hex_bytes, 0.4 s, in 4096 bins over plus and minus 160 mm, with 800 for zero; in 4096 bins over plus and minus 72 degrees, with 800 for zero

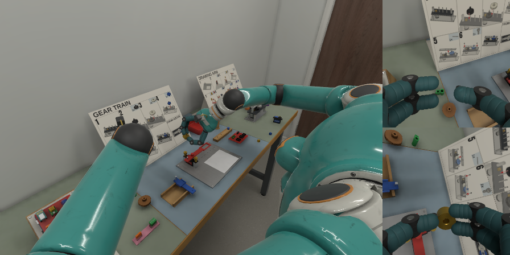R -29 418 638, -72 68 10, -47 -59 65, 12, tips 0 -17 130, 12 11 131, -12 13 131. L -188 352 448, -34 65 68, 89 0 45, 16, tips 0 17 130, 12 -16 131, -12 -16 130. Base. Camera 589, -1 51 86, 100 2 0

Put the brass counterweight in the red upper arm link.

7BA79288C8C976A7FBFFF800800800800800800800800800800800800800800800DD98008008008008008008008008008017FC800
